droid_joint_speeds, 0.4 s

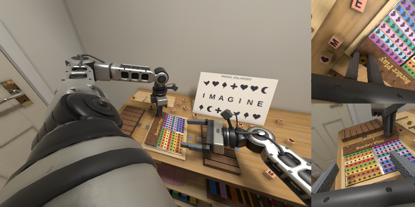R joints 64 1 -82 71 -51 56 -77, 334 219 86, -50 79 -34, 84 54 0, 110. L joints 43 90 -53 115 86 -81 5, 334 415 45, 0 0 -100, -36 -93 0, 17. Torso joints 408. Base. Head 57 38. Camera 87 72 434, 43 66 -62, 84 -54 0

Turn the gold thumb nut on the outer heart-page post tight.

[0.00, 0.00, 0.00, 0.00, 0.00, 0.00, 0.00, 0.00, -0.04, -0.01, 0.05, -0.01, 0.00, -0.01, -2.10, 0.89, 0.000, 0.000, 0.000, 0.000, 0.00, 0.00]
